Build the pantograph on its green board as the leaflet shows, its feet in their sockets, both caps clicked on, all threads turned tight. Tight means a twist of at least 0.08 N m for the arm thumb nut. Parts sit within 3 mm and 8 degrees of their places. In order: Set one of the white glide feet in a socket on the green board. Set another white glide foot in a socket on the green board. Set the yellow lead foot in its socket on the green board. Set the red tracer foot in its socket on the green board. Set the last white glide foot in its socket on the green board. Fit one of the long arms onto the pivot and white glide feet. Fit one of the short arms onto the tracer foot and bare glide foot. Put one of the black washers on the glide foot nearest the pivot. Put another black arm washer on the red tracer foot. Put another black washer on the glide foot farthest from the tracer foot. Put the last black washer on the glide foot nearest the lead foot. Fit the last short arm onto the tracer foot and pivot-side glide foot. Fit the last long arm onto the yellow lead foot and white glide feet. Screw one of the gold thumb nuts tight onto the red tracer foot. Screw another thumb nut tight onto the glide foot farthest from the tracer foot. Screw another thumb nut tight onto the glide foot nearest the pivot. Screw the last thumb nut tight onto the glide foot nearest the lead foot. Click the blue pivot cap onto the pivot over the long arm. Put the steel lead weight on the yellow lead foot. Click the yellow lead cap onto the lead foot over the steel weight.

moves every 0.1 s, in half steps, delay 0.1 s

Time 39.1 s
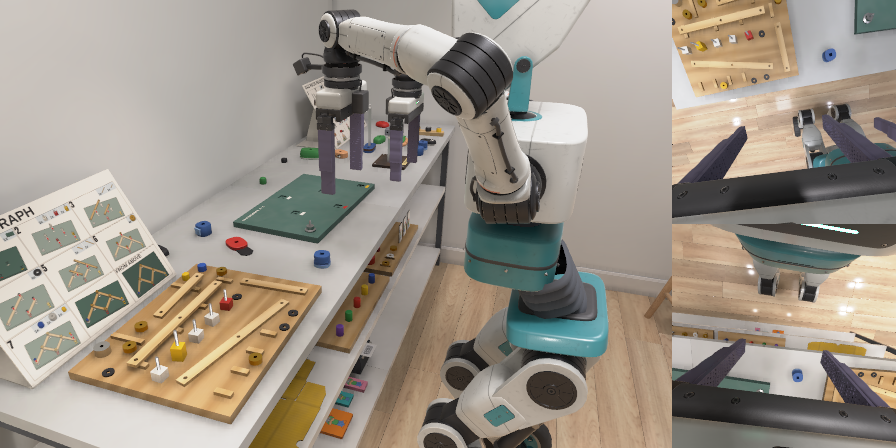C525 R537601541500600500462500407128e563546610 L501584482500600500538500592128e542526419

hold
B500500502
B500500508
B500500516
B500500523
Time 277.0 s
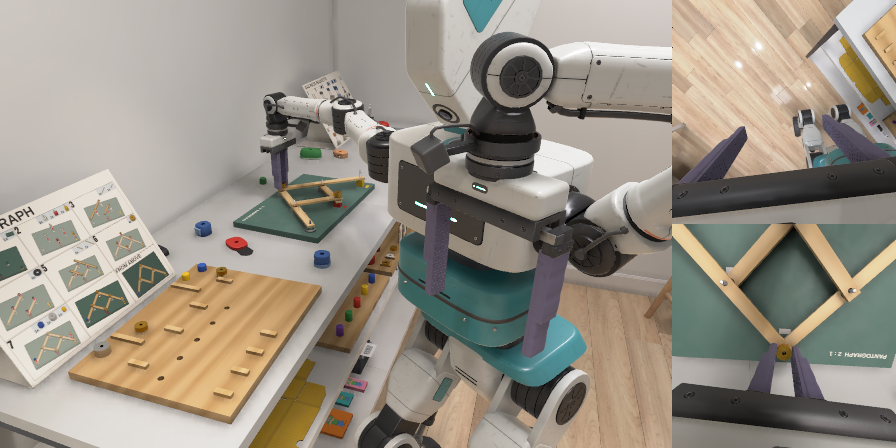C525 R450649644500600500452500413024e505581593 L539584371500600500442500581128e614526372

R499500498500500500510
R499500498500500500508
hold
hold
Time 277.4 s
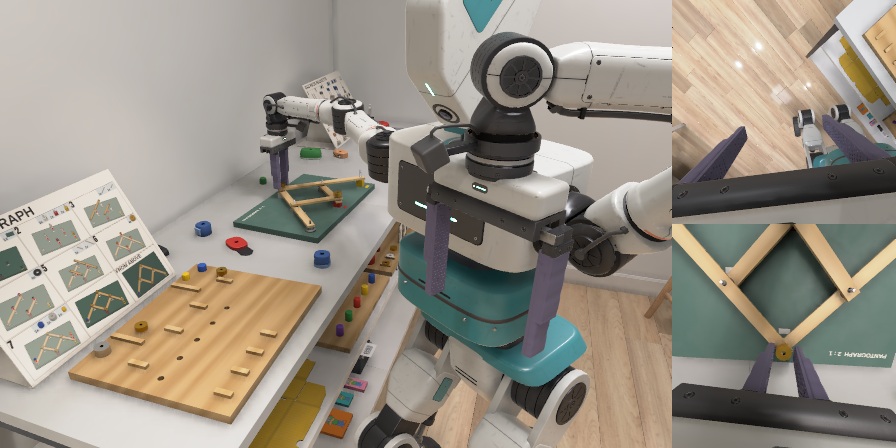C525 R450649644500600500452500412034e505581593 L539584371500600500442500581128e614526372

R501500502500492500500
R501500502500454500500
R500500500500414500500
R500500500500396500500
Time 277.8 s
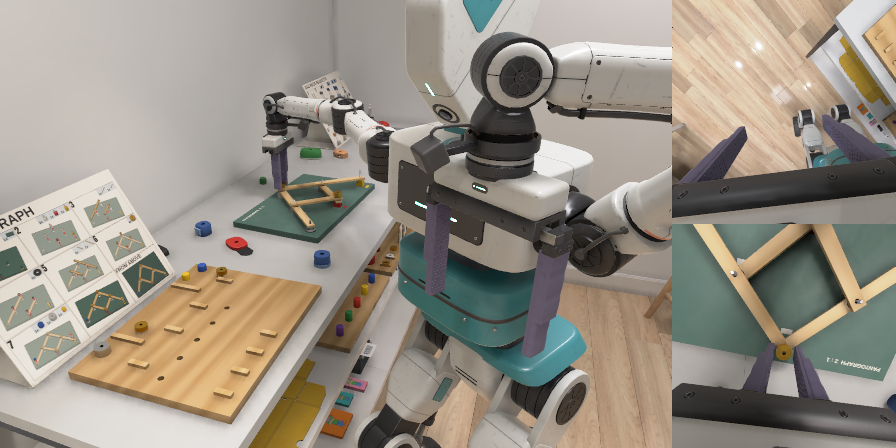C525 R450649644500600500474500403032e505581593 L539584371500600500442500581128e614526372

R500500500500392500500
R500500500500392500500
R500500500500392500500
R500500500500392500500e504508500
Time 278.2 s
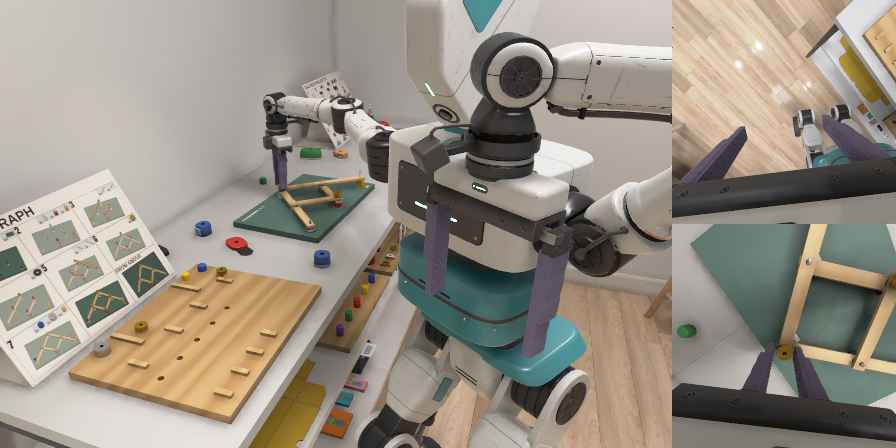C525 R450649644500600500552500415032e505580593 L539584371500600500442500581128e614526372

R500500500500392500500
R498500501500392500500
R501500502500392500500
R500500500500392500500
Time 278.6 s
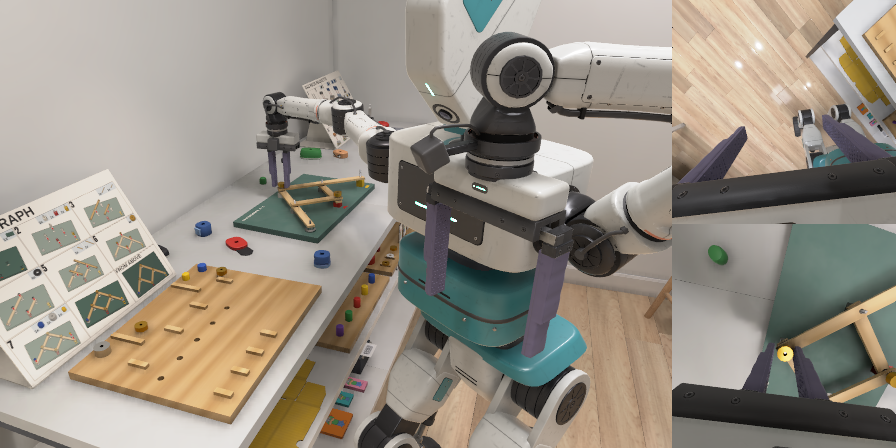C525 R450649644500600500598500480032e505581593 L539584371500600500442500581128e614526372

R500500500500392500500
R500500500500390500500e503508501
R500500500500392500500
R500500500500392500500
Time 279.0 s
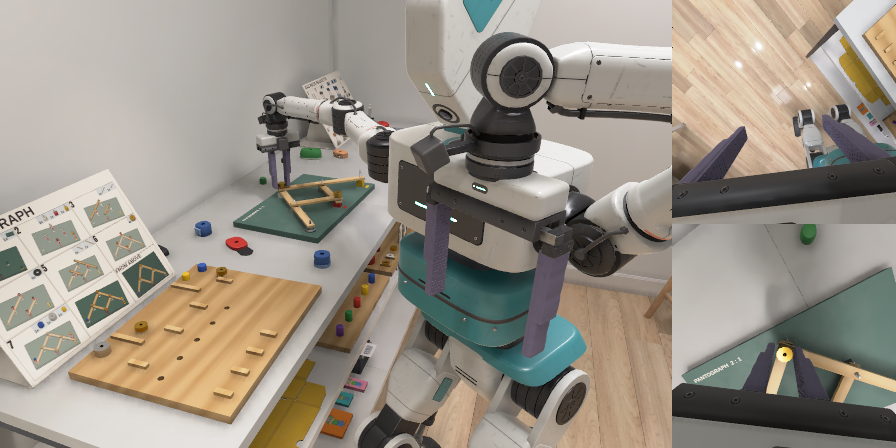C525 R450649644500600500581500559032e505581593 L539584371500600500442500581128e614526372

R501500502500392500500
R500498500500392500500
R500500500500392500500
R500500500500392500500e503506501
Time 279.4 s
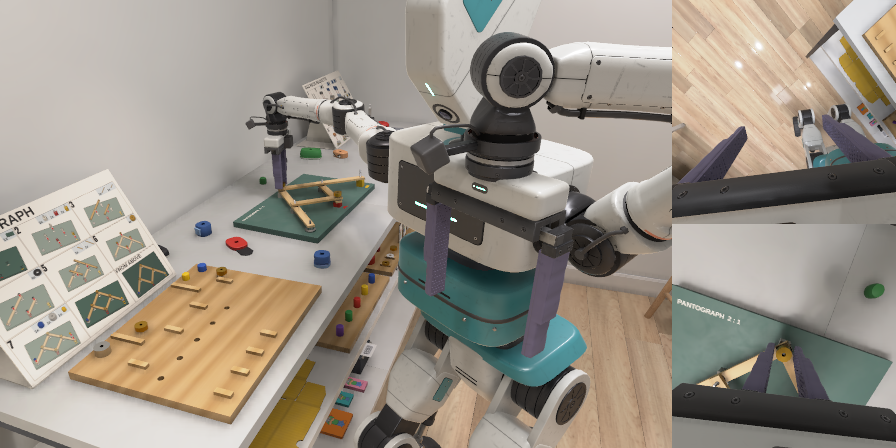C525 R450649644500600500512500599032e505581593 L539584371500600500442500581128e614526372

R500500500500392500500
R500500500500392500500
R500500500499392498500
R500500500499392498500
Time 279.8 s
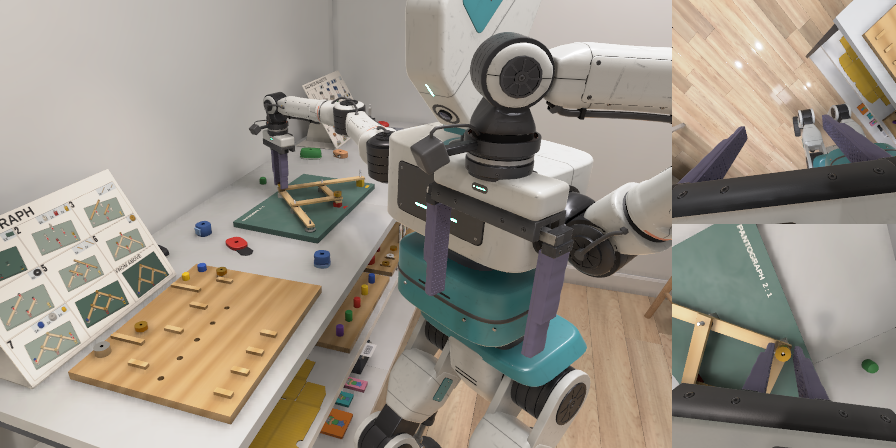C525 R450649644500600501435499576032e506582593 L539584371500600500442500581128e614526372

R500500500500392500500e503506501
R500500500500392500500
R500500500500392500500
R500500500500392500500
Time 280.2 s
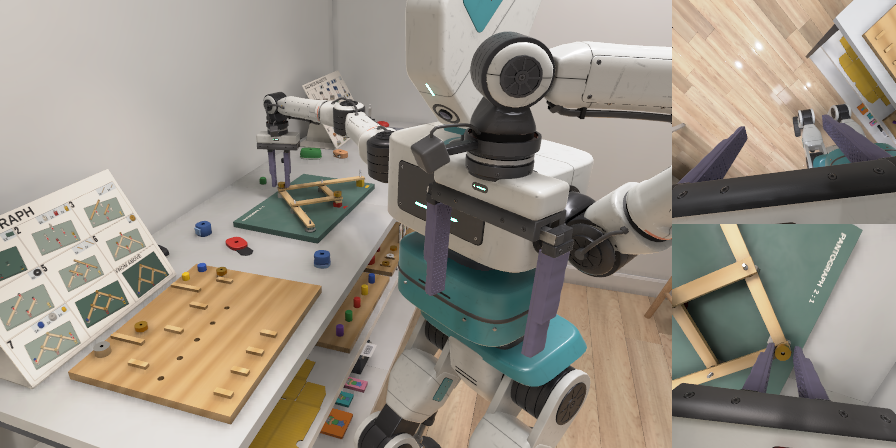C525 R450649644500600500400500505032e505582593 L539584371500600500442500581128e614526372

R502498499499398498468
R500500500499436498500
hold
R500500500
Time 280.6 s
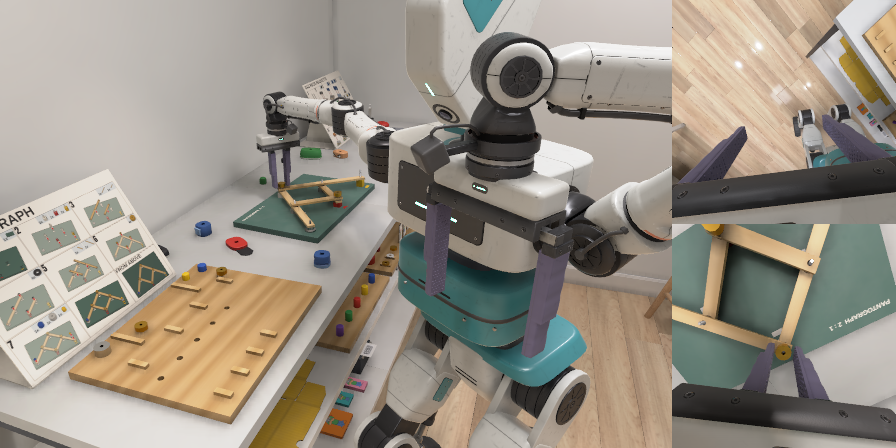C525 R450649644500600500414500448026e505581593 L539584371500600500442500581128e614526372

hold
hold
R500500500500508500500
R500500500500546500500e504506500
R499500498500586500500
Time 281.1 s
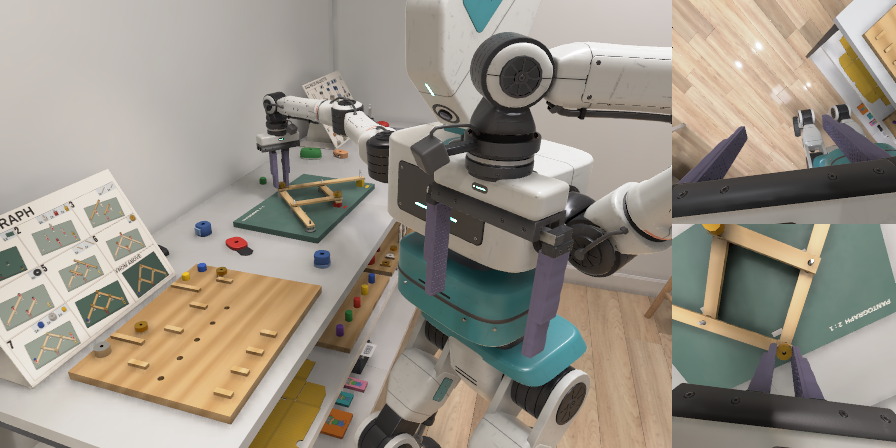C525 R450649644500600500413500450024e505581592 L539584371500600500442500581128e614526372

R499500498500606500500
R499500498501608502500
R499500498501608502500
R497500499498610501500e498506497
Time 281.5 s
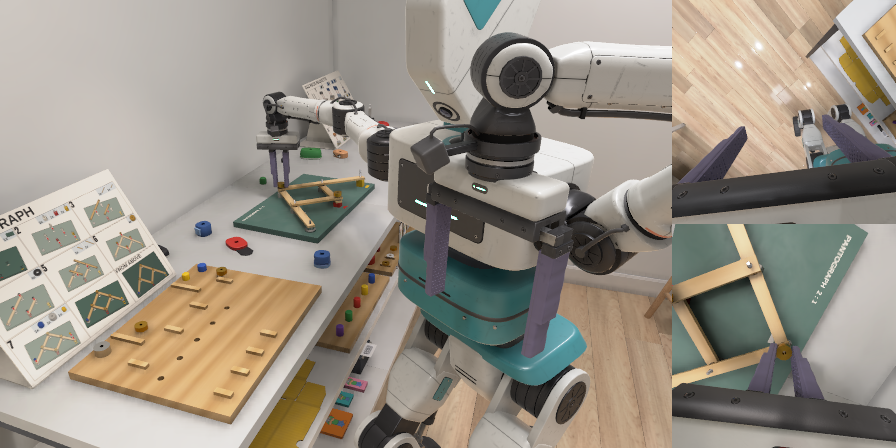C525 R450649644501600501402500521024e505581593 L539584371500600500442500581128e614525372

R497500499498610501500
R497500499499608503500
R497500499501608502500
R498500501501610502500
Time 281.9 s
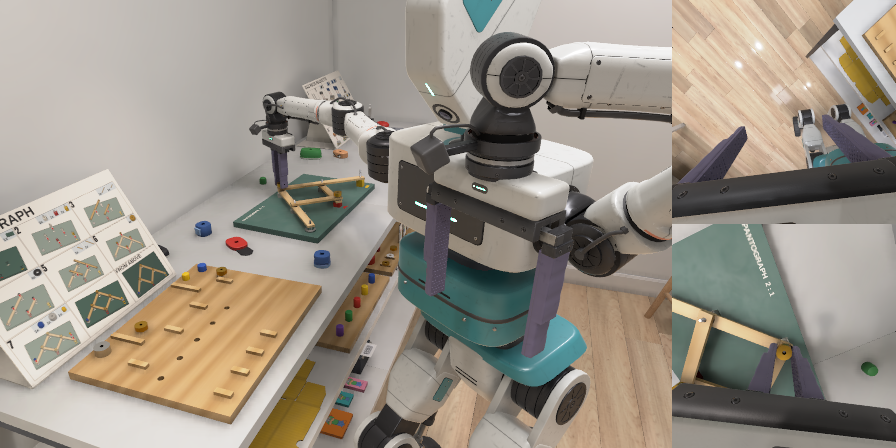C525 R450649644500600500449500586024e505582593 L539584371500600500442500581128e614526372

R498500501500610500500e500506500
R500500500501610502500 Le500500500
R498502501501610502500e504502500
R500500500500608500500
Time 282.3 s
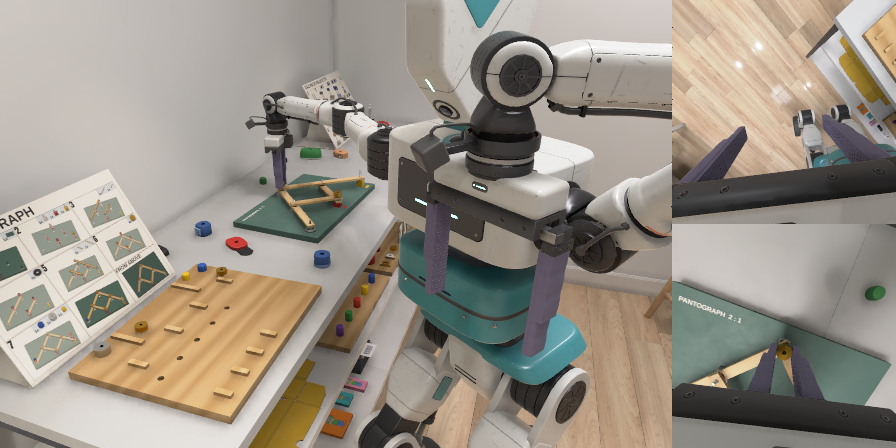C525 R450649644500600500530500596024e505583593 L539584371500600500442500581128e614525372

R500502500500608500500
R500502500501610502500
R500502500499610503500
R498500501498610501500
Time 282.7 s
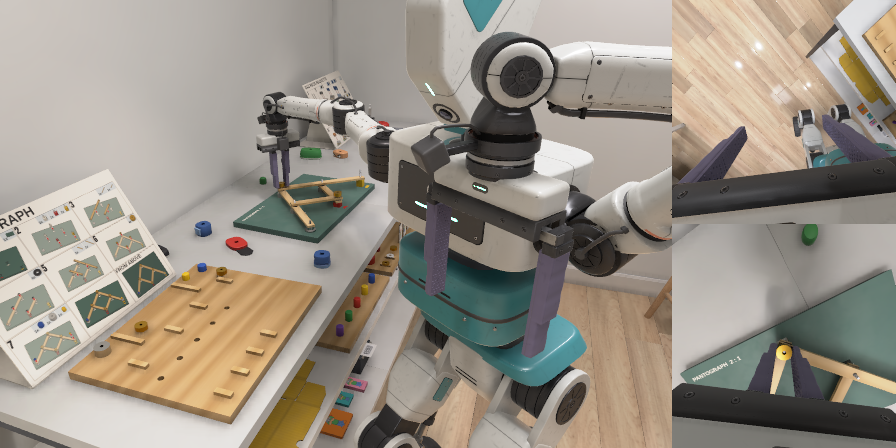C525 R450649644500600501590500543024e505581593 L539584371500600500442500581128e614526372

R497500499500610500500e496504500
R497502499500608500500
R497500499501608502500
R498500501500610500500
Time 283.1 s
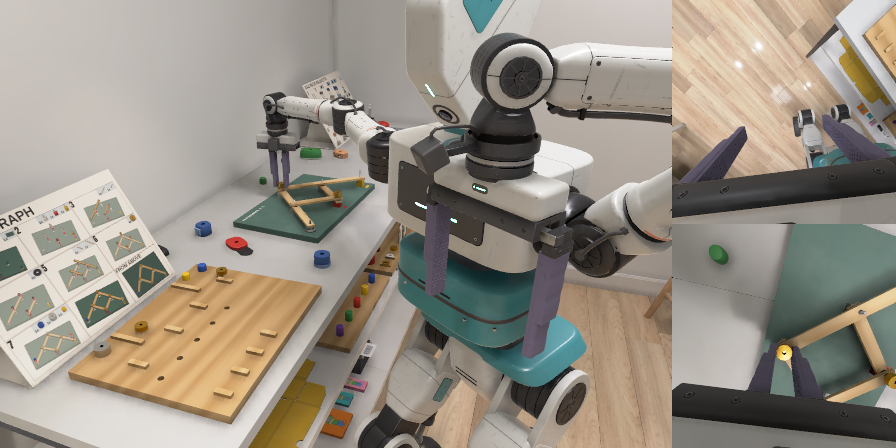C525 R450649644500600500593500462024e505581593 L539584371500600500442500581128e614526372

R498500501500610500500
R498500501501608502500e505504501
R498500501501608502500
R498502501501610502500
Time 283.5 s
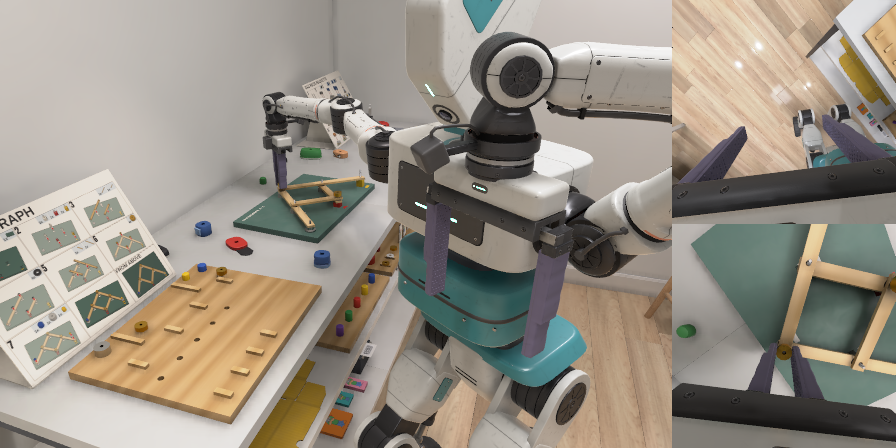C525 R450649644501600500535500406024e505581592 L539584371500600500442500581128e614526372

R500502500500610500500
R500500500500602500500
R500500500500564500500
hold
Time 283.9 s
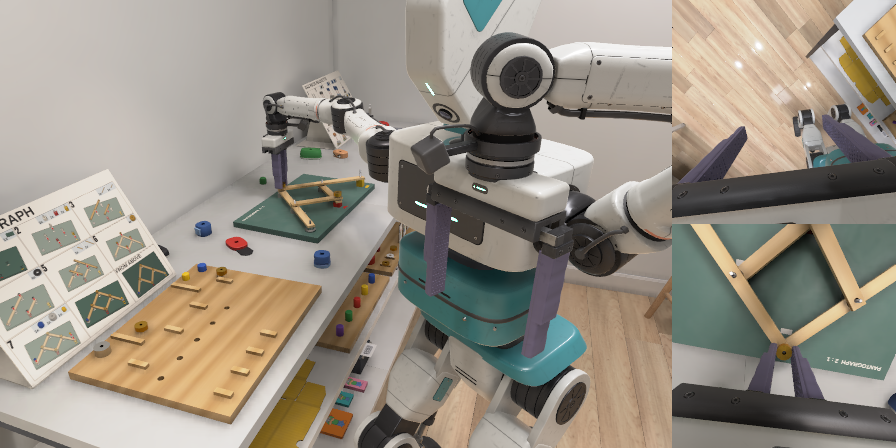C525 R450649644500600500456500410024e505580592 L539584371500600500442500581128e614526372

hold
hold
R500500500500500500510
R500500500500500500508
hold
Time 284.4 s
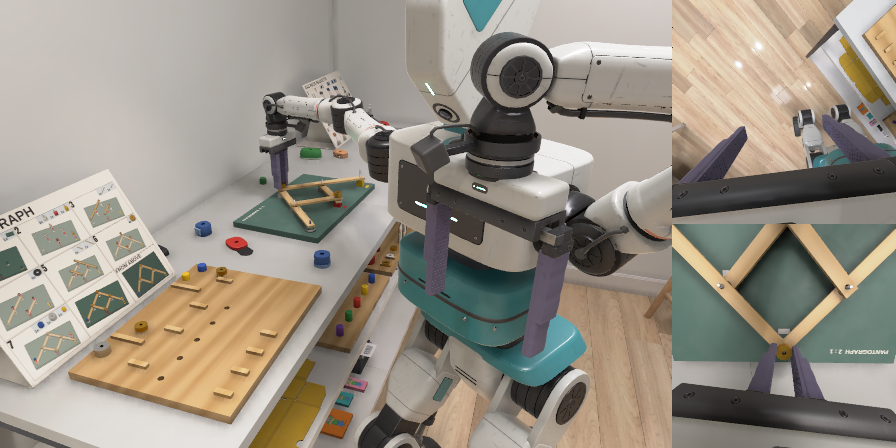C525 R450649644501600500448500415024e505580592 L539584371500600500442500581128e614526372

hold
R500500500498476501500
R500500500498432501500e502506499
R500500500500402500500
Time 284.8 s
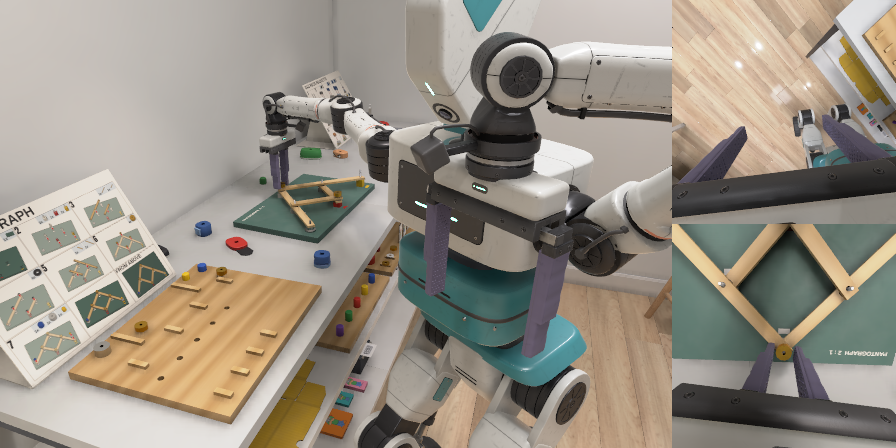C525 R450649644500600500454500411032e504580592 L539584371500600500442500581128e614526372

R500500500501394502500
R500500500501392502500
R501500502500392500500e502508499
R500500500502392499500
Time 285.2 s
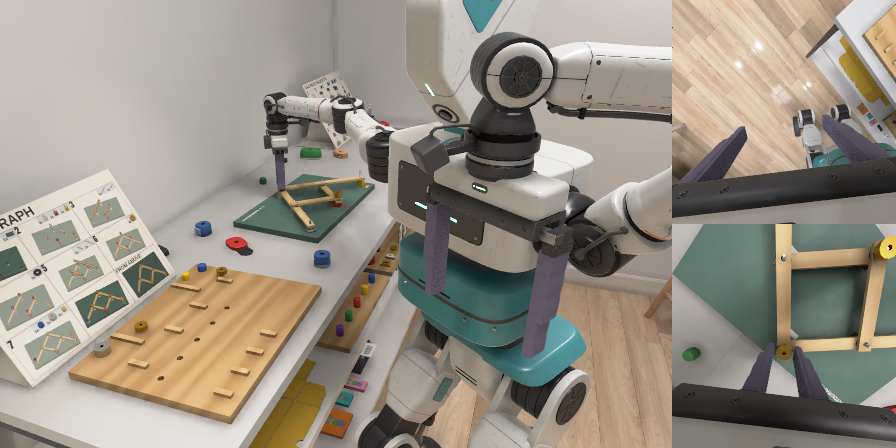C525 R450649644500600500529500404032e505580593 L539584371500600500442500581128e614526372

R498500501500392500500
R501500502500392500500
R500500500500392500500
R500500500500392500500
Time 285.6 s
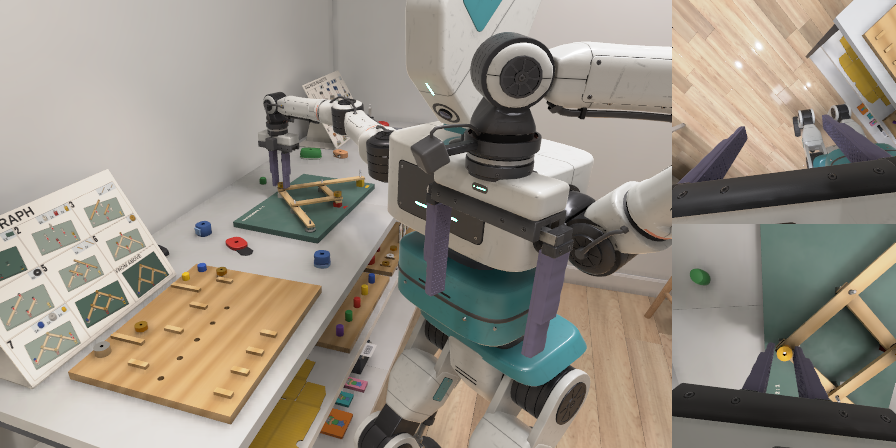C525 R450649644500600500590500456032e505581593 L539584371500600500442500581128e614526372

R500500500500392500500e500504500
R500500500500392500500
R500500500500392500500
R500500500500392500500
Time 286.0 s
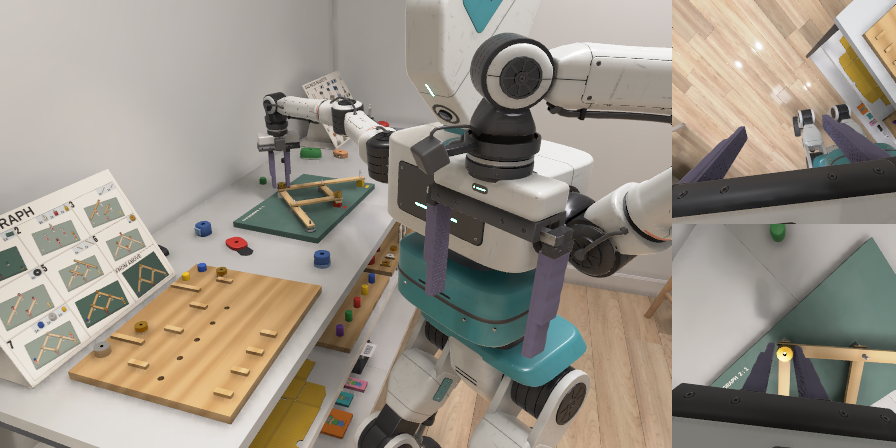C525 R450649644500600500593500536032e505581593 L539584371500600500442500581128e614526372

R500500500500390500500e504506500
R500500500500392500500
R500500500500392500500
R500500500500392500500
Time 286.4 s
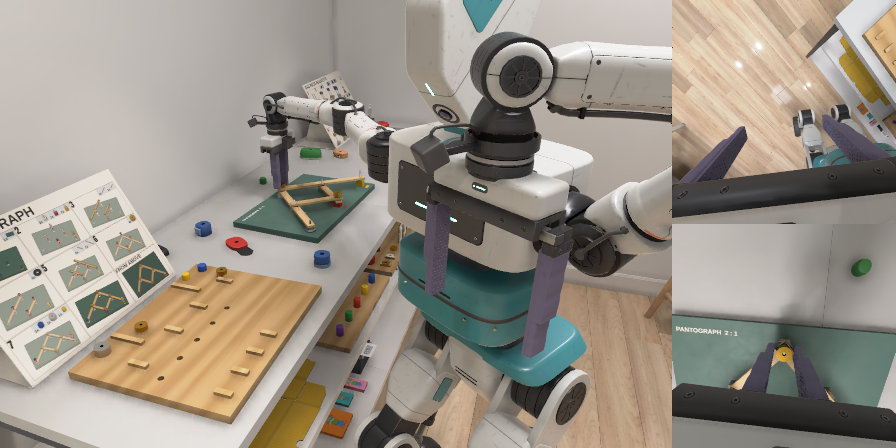C525 R450649644500600500537500593032e505582593 L539584371500600500442500581128e614526372

R500498500500392500500
R500500500500392500500e503506501
R500500500500392500500
R500500500498392501500
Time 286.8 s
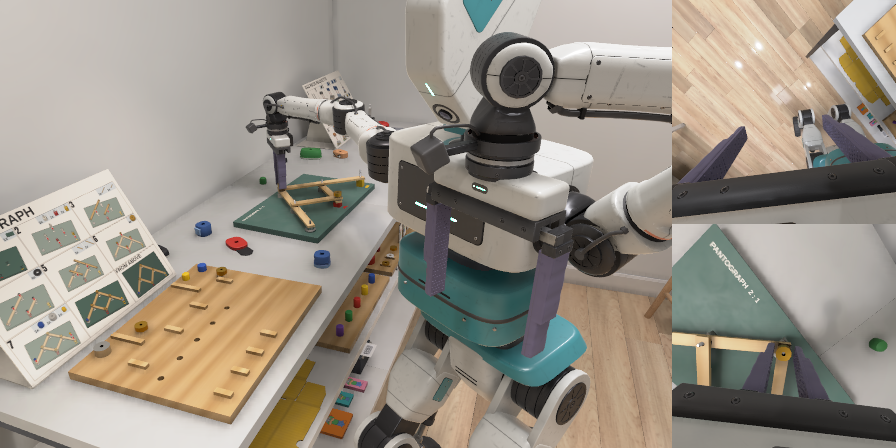C525 R450649644500600501457500590032e505582593 L539584371500600500442500581128e614526372

R500500500499392498500
R500500500500392500500
R500500500500392500500e498504501
R501500502500392500500
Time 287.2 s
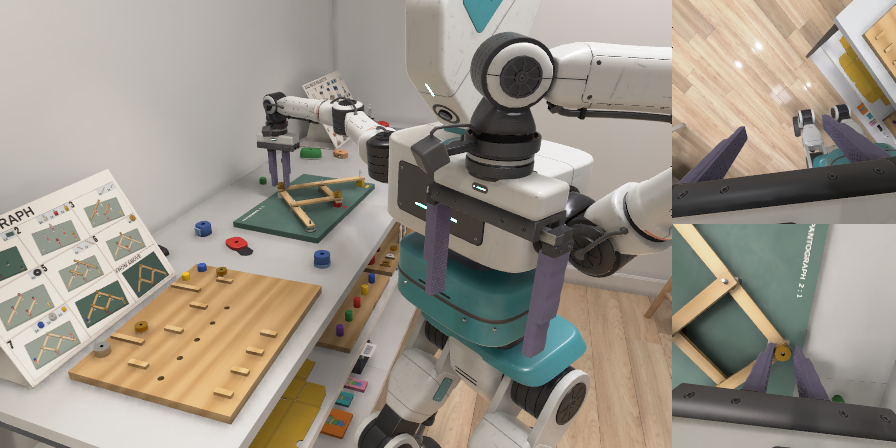C525 R450649644500600500405500530032e505581593 L539584371500600500442500581128e614526372

R500500500500392500500
R500500500500416500467
R500500500500460500500
hold
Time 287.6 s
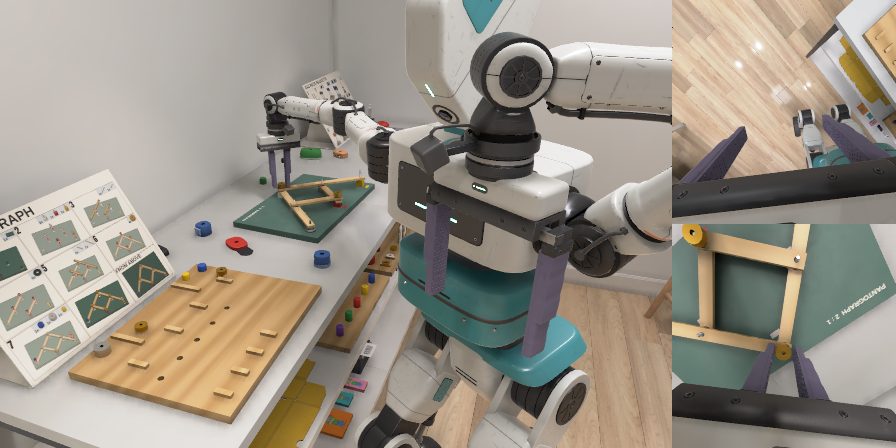C525 R450649644500600500410500457032e505582593 L539584371500600500442500581128e614526372

hold
hold
hold
R500500500500524500500
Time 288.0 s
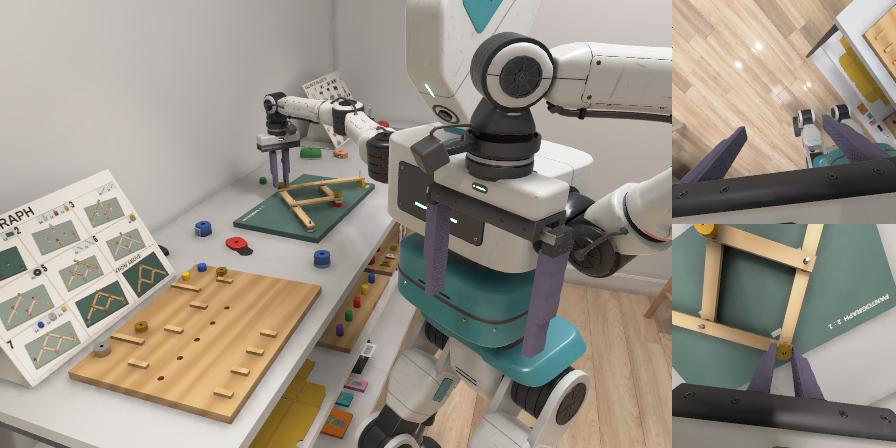C525 R450649644500600500412500453025e505582593 L539584371500600500442500581128e614526372

R500500500500568500500e503504501
R500500500500598500500
R499500498500608500500
R499500498500610500500
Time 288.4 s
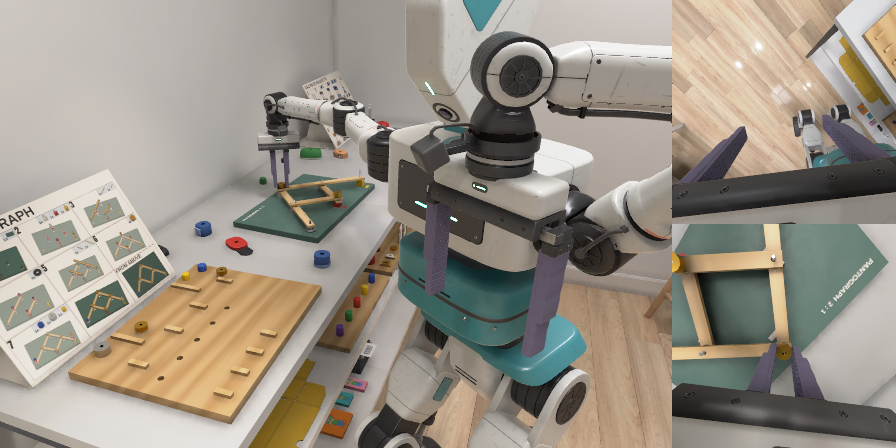C525 R450649644500600500400500495025e505582593 L539584371500600500442500581128e614526372

R499500498500610500500e500506500
R499500498498608501500
R497500499498608501500
R498500501501610502500
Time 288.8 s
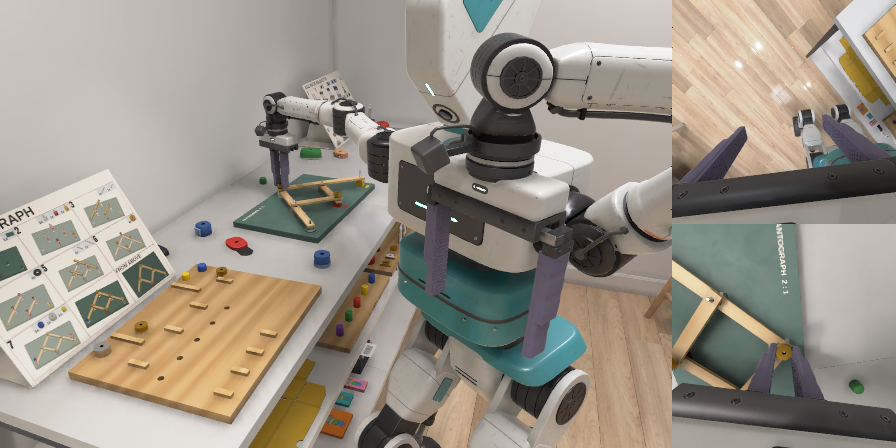C525 R450649644500600500429500570025e505582593 L539584371500600500442500581128e614526372

R497500499501610502500
R497500499501608502500
R500500500500608500500e500504500
R500500500500610500500
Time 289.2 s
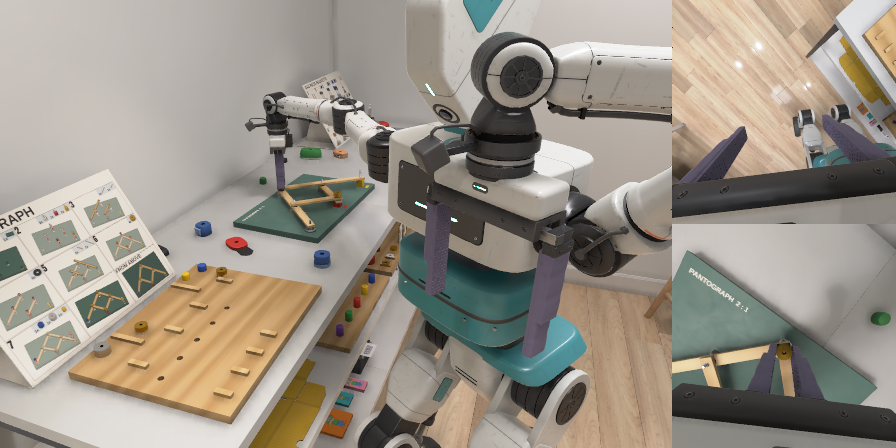C525 R450649644500600500504500600025e505581593 L539584371500600500442500581128e614526372

R500500500500610500500
R500500500501610502500
R500500500501610502500
R499500498498608501500e502506499
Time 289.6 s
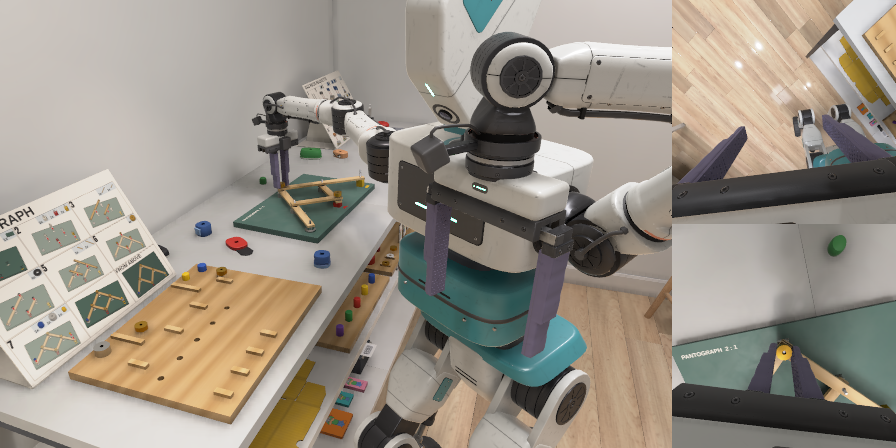C525 R450649644500600500577499564025e505581593 L539584371500600500442500581128e614526372

R497500499498608501500
R497500499500610500500
R497500499500610500500
R497500499501608502500
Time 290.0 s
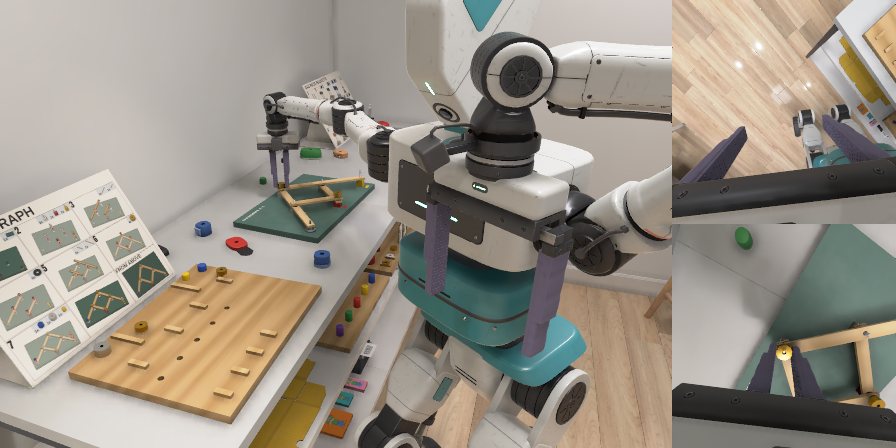C525 R450649644501600500599499487025e505581593 L539584371500600500442500581128e614526372

R497500499501608502500
R498500501501610502500e501502502
R498500501501610502500
R498500501501608502500
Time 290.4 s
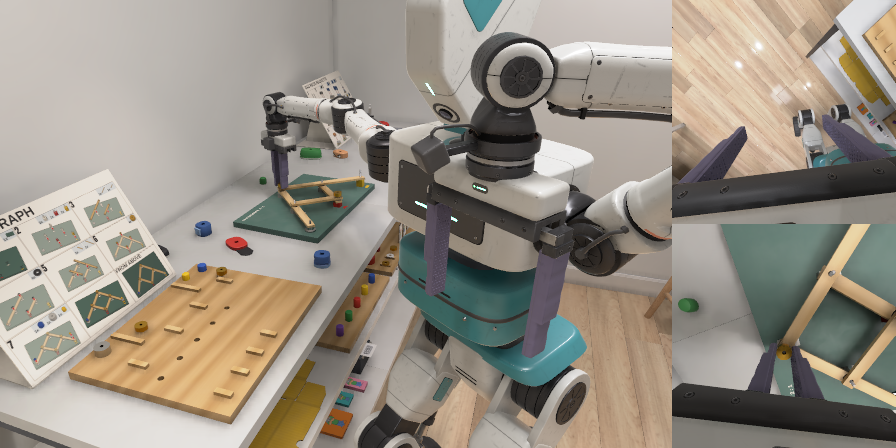C525 R450649644501600500557500418025e505581593 L539584371500600500442500581128e614526372

R498500501500608500500
R498500501498588501500e501504497
R500500500501552502500
R500500500501524502500
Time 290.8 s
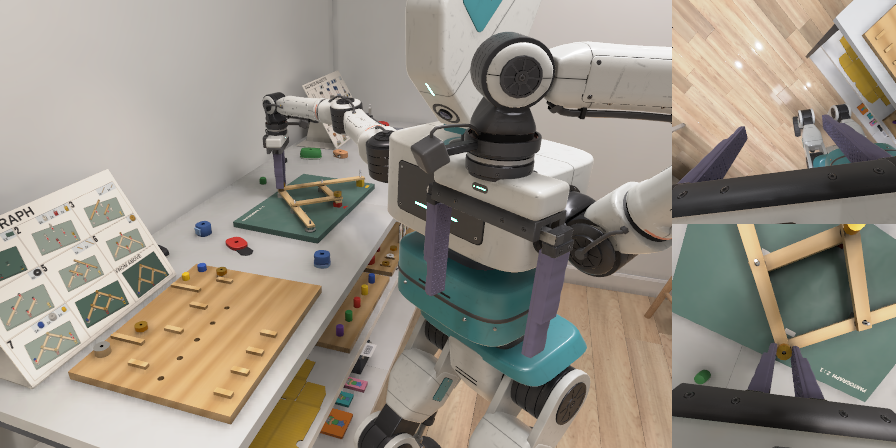C525 R450649644501600500485500401025e504581592 L539584371500600500442500581128e614526372

R500500500500516500500
R500500500500516500500
R500500500500516500500
R500500500498514501500
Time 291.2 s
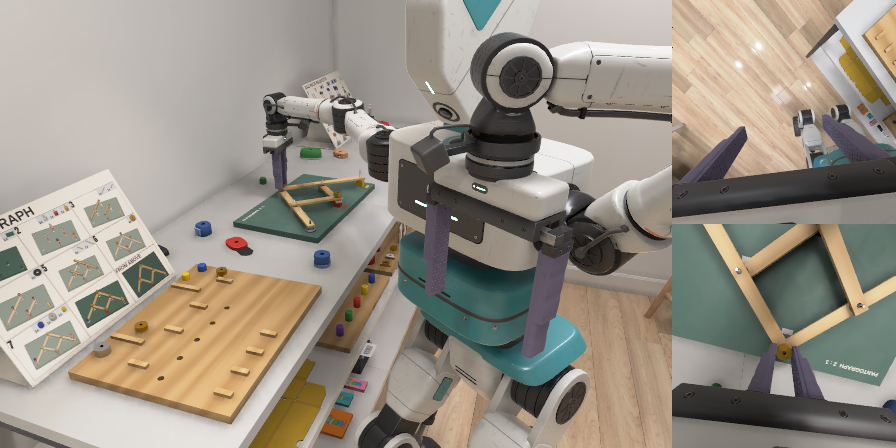C525 R450650644500600500469500405025e505581593 L539584371500600500442500581128e614525372

R500500500500514500500
R500500500500516500500
R500500500500516500500
R500500500500516500500
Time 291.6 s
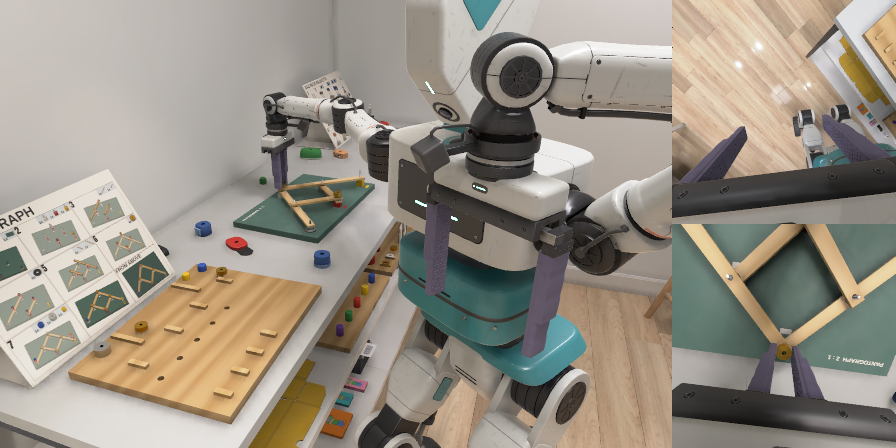C525 R450650644500600500458500409025e505580593 L539584371500600500442500581128e614525372

R500500500500514500500
R499500498498512501500e494478497
R499500498498514501500e486454492
R500500500500514500500e484452488
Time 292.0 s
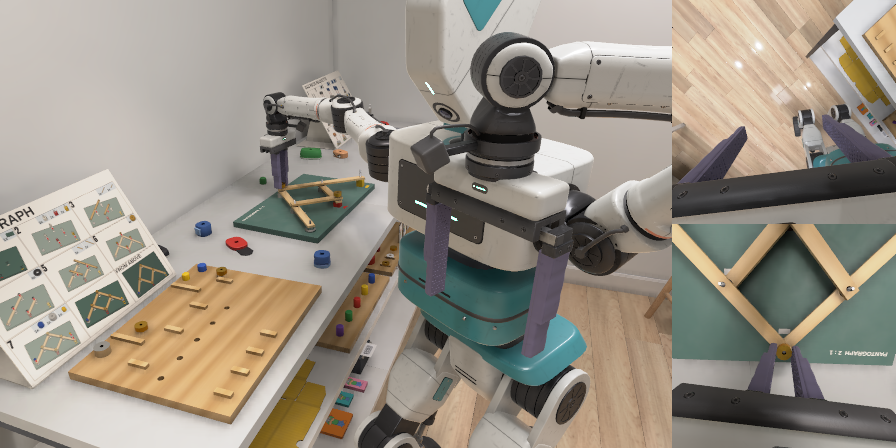C525 R450650644500600500449500414025e504578592 L539584371500600500442500581128e614526372

hold
hold
hold
R499500498500500500510
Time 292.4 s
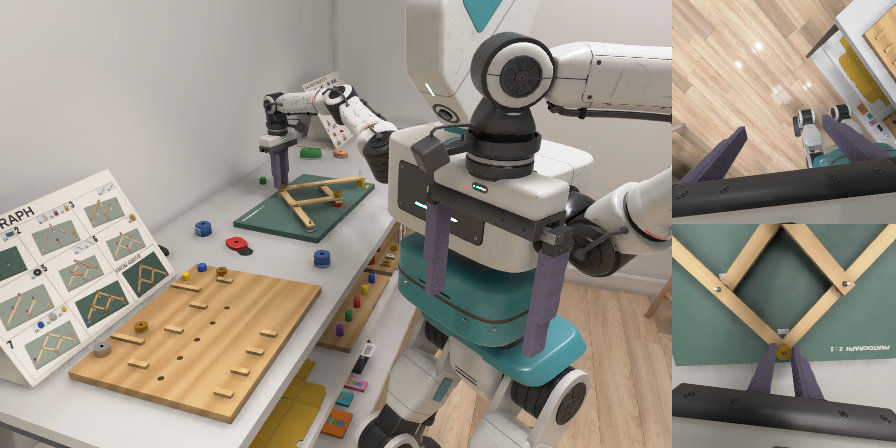C525 R450650644500600500443500418025e502572591 L539584371500600500442500581128e614526372

R499500498500500500507
hold
hold
hold
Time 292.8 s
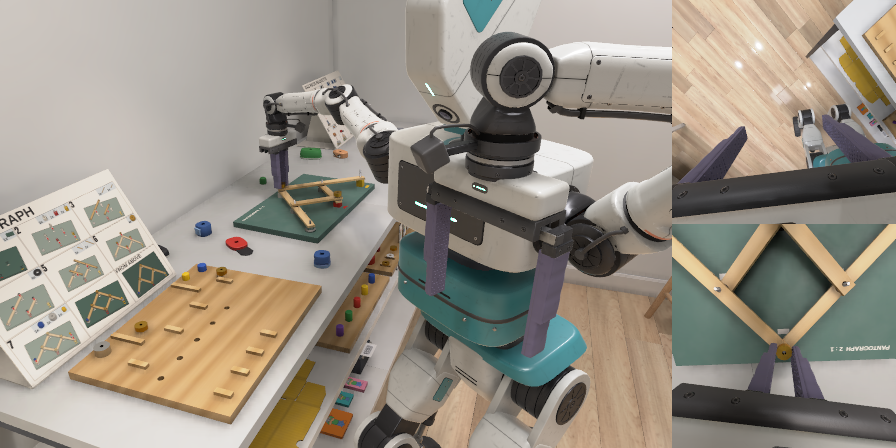C525 R450650644500600500444500417031e502572591 L539584371500600500442500581128e614526372

hold
R501500502500478500500
R501500502500436500500
R500500500500406500500
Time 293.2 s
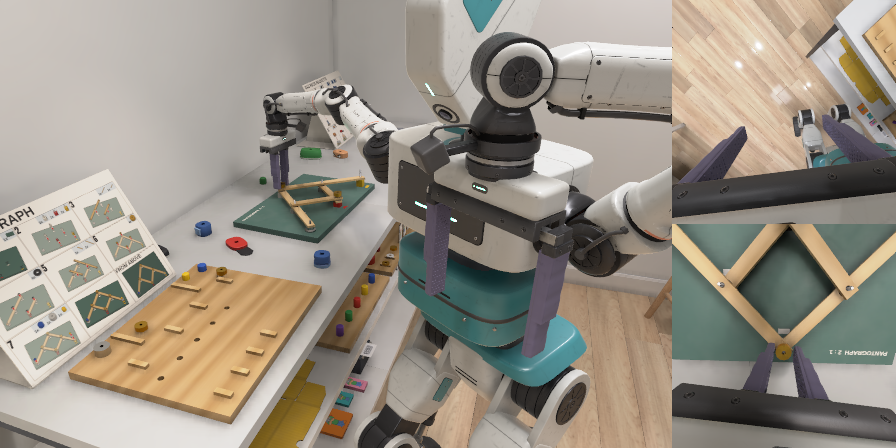C525 R450650644500600500455500411032e502572591 L539584371500600500442500581128e614526372

R500500500500398500500
R501500502500396500500
R500500500500396500500
R498500501500396500500e505512501
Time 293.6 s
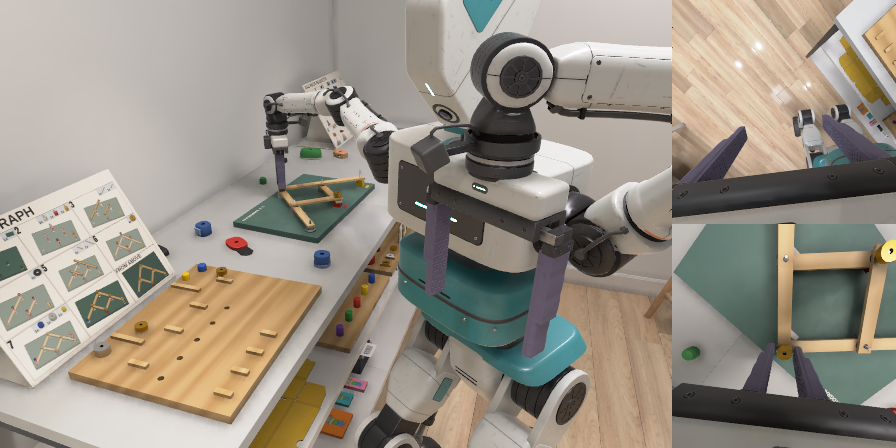C525 R450650644500600500530500405032e503573591 L539584371500600500442500581128e614526372

R500500500500398500500
R500500500500398500500
R500500500500396500500
R500500500500396500500
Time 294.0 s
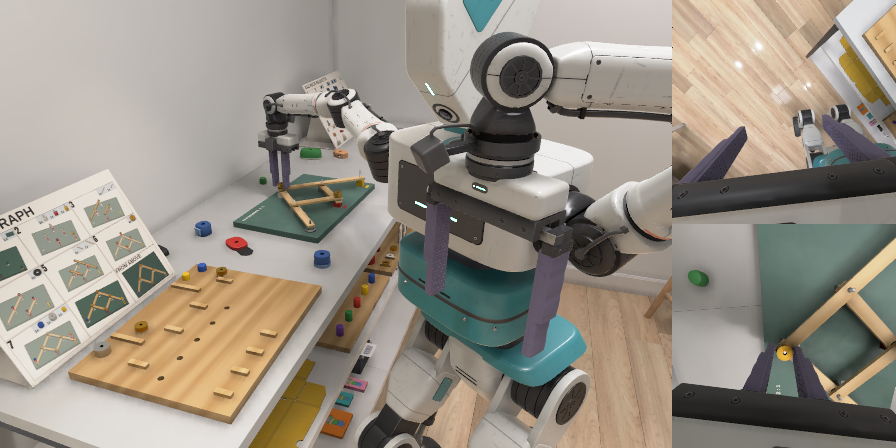C525 R450650644500600500589500454032e503575592 L539584371500600500442500581128e614526372

R500500500500398500500
R500500500501398502500
R498500501501396502500
R501500502500396500500e499510503
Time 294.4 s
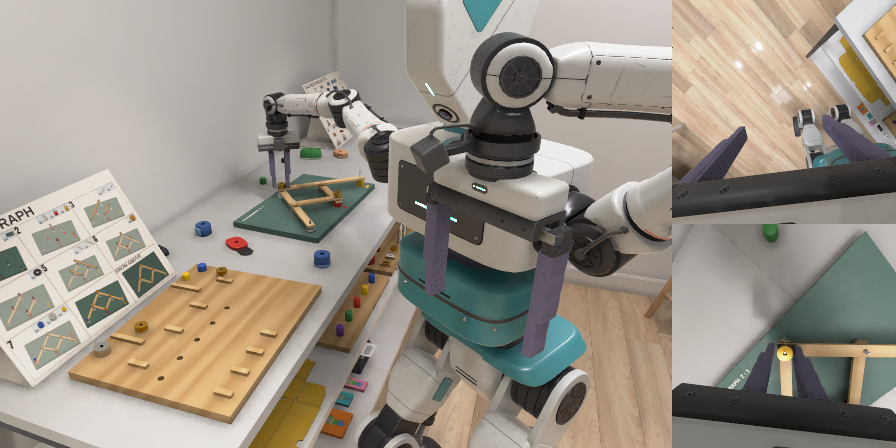C525 R450650644500600500595500530032e504575592 L539584371500600500442500581128e614526372

R500500500499396498500
R500500500500420500468
R500500500500462500500
hold
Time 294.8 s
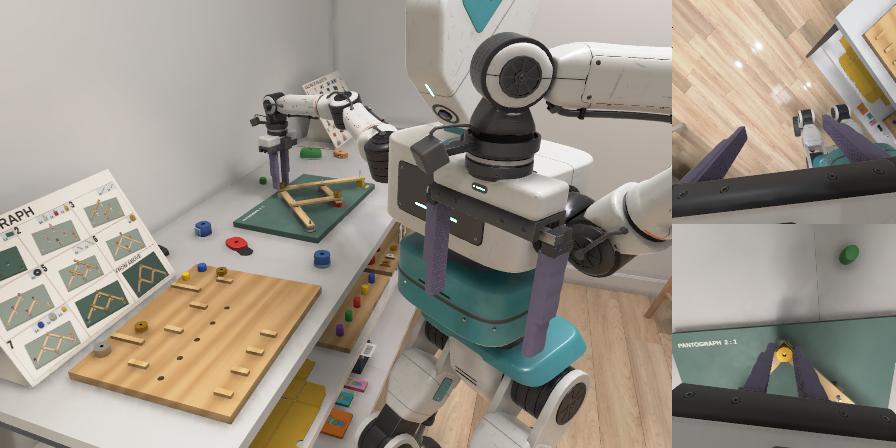C525 R450650644500600500557500582032e504576592 L539584371500600500442500581128e614526372

hold
hold
hold
R500500500500524500500
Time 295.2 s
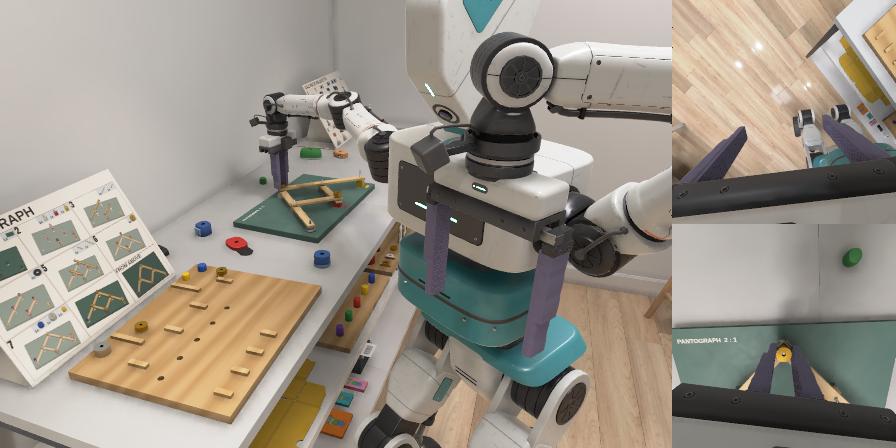C525 R450650644500600500556500583025e504576592 L539584371500600500442500581128e614526372

R500500500500566500500
R500500500500596500500
R500500500500604500500e502500499
R499500498500604500500
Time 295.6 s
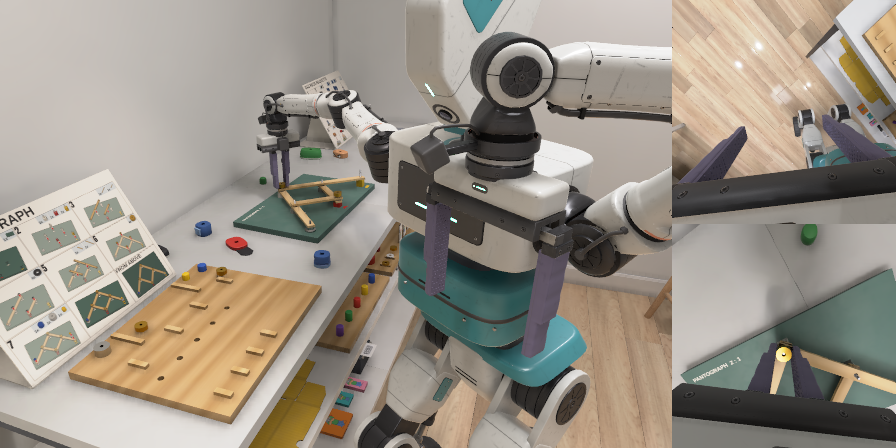C525 R450650644500600500590500543025e504576592 L539584371500600500442500581128e614526372

R499500498500604500500
R499500498500606500500
R499500498498606501500
R499500498498580501500
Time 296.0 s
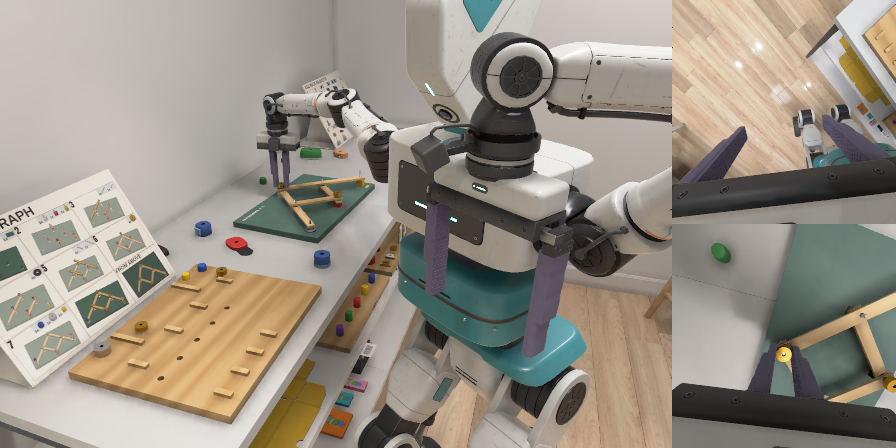C525 R450650644501600500594500465025e503575592 L539584371500600500442500581128e614526372

R497500499500538500500
hold
hold
R499500498499528503500e506502503
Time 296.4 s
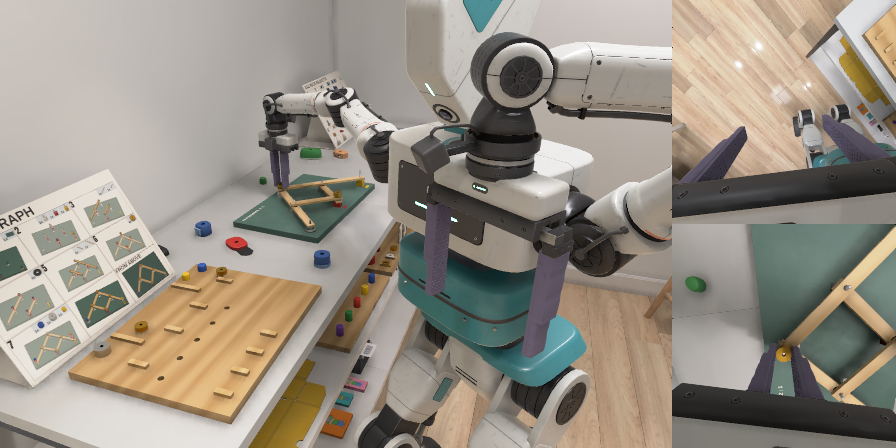C525 R450650644501600500581499441025e503574591 L539584371500600500442500581128e614526372

R499500498499556503500
R497500499501564502500
R497500499500564500500
R497500499500566500500
